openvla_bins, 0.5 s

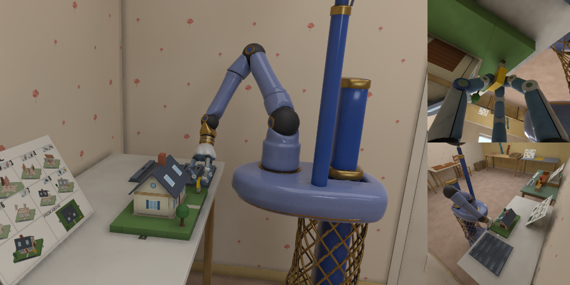R -50 149 1334, -14 93 -33, 98 9 -15, 6, tips 0 -17 146, 7 5 143, -5 5 144. Base. Camera 522, 5 -97 -24

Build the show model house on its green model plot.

128 135 130 128 128 128 10 128 128 128 129 128 129 128 128 128 128 128 128
